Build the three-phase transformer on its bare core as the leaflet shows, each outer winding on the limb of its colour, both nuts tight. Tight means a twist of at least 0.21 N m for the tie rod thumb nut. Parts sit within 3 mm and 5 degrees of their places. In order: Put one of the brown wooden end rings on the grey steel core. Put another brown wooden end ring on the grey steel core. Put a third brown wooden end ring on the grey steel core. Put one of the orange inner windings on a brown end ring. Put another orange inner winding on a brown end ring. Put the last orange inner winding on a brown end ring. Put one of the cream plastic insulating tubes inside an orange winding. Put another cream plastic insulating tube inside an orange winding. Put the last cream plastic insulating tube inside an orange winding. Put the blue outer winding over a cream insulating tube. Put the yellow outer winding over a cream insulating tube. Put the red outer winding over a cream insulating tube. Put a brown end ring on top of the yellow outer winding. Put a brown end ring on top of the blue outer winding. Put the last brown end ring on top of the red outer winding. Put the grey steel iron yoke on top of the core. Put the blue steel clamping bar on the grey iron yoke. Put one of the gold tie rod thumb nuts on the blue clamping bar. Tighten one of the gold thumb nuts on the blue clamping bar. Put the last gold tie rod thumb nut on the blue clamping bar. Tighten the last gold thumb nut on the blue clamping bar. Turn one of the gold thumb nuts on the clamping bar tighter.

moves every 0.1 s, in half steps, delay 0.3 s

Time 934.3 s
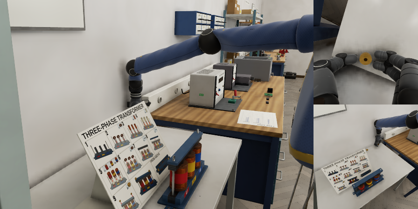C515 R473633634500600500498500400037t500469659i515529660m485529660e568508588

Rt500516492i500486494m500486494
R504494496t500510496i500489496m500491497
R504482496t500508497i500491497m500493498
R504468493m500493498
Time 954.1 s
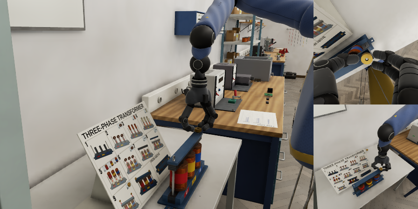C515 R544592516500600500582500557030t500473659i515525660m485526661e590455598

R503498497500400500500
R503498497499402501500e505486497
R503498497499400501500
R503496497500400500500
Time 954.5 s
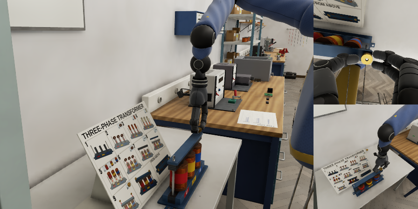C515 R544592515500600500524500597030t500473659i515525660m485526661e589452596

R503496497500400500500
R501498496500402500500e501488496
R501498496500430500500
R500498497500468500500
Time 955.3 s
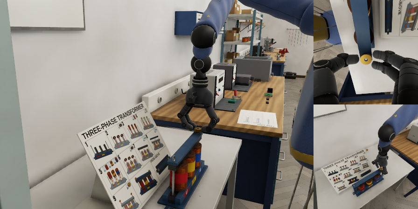C515 R545592515500600500417500556030t500473659i515525660m485526661e588447594

Rt500505500i500495500m500494499
R500498497500502500500
R500498497500504500500t500505500i500495500
R500498497500510500500t500499500i500501500m500500499
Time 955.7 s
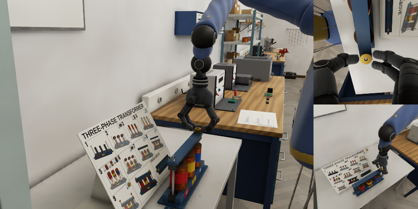C515 R545592515500600500417500556030t500473659i515525660m485526661e589447594

R500498497500542500500t500505497i500496498m500496498
R500498497501578499500t500512493i500491495m500490495
R500498497501596499500t500515491i500488494m500487494e502514507
R498498496503598500500t500513493m500488494
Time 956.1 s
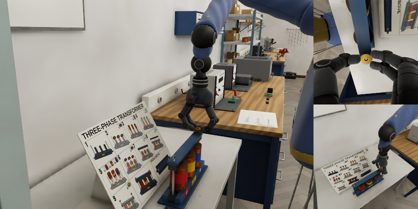C515 R545592515500600500421500561023t500476659i515521660m485521660e589447594

R498498496501598501500i500490496m500487495
R498498496500600500500t500512494e508516512
R498498496500600500500t500511495i500491496m500488495
R498500496500600500500t500510495i500492496m500489495
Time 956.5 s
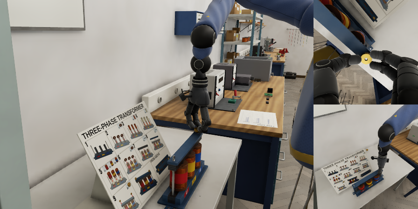C515 R545592515500600501477499597019t500478657i515519659m485521659e589449595

R498500496500600500500t500508496i500493497m500490496e506518511
R498500496500600500500m500491496
R498500496500598500500t500507497i500494497
R498500496500600500500t500506497e506516511
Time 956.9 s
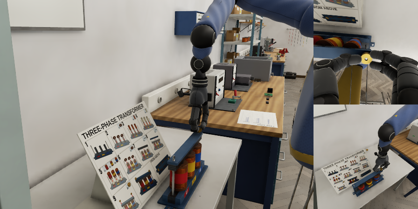C515 R544592516500600500539500592019t500479658i515519659m485521660e589452597

R498500496500598500500
R498500496500600500500m500492496
R498500496500600500500e505518507
R498500496501600499500
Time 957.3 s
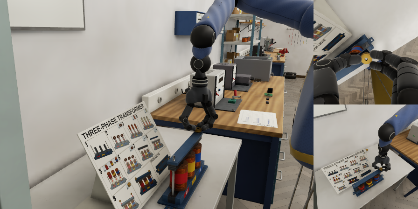C515 R544592516500600500594500535019t500479658i515519659m485521660e590455598

R498500496501598499500
R498500496500598500500e506516508
R498500496501600501500
R498500496501602501500
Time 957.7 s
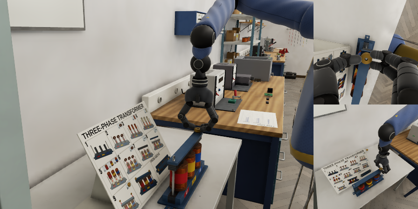C515 R544592516501600500594500465019t500479658i515519659m485521660e590457600

R498500496500600500500e508518509
R498500496500600500500i500493497m500491496
R498500496500598500500e505514507
R498500496500600500500
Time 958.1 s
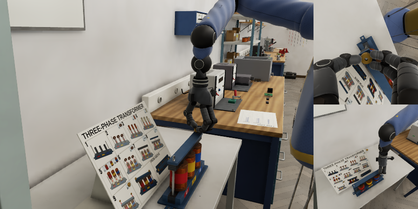C515 R545592516500600500547500412019t500478658i515519659m485521660e591460601

R498500496501600499500
R498500496501600499500e505514510
R498500496500600500500
R500500497500600500500e507510507
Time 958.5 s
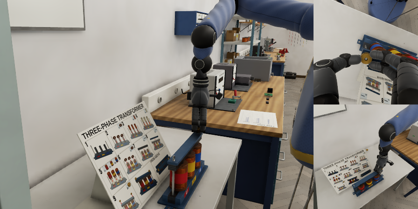C515 R545592516500600500486500401019t500478658i515519659m485520660e592463602

R500500497500600500500
R500500497500600500500
R500500497500598500500e508518509
R500500497500596500500
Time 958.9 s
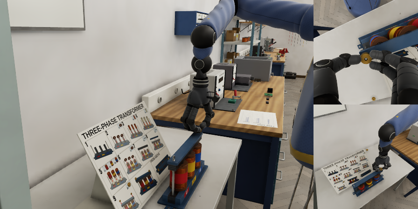C515 R545592516500600500424500435019t500478658i515518659m485520660e592465603

R500500497500566500500
R500500497500528500500
Rt500506498
hold
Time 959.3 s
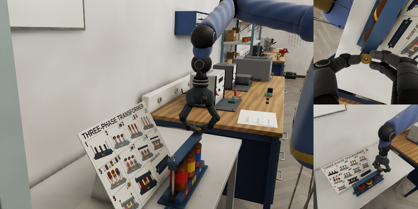C515 R545592515500600500400500507019t500478658i515518659m485520660e592467603

Rt500505499i500495498m500493497
Rt500502500i500498499m500497499
R501500499500498500500t500499500i500501500m500501500
R501500499500496500500t500498500i500502500m500502500
R501500499500494500500t500497500i500504500m500504500
R501500499500464500500t500496500i500505500m500505500e504496501
R501498499500428500500
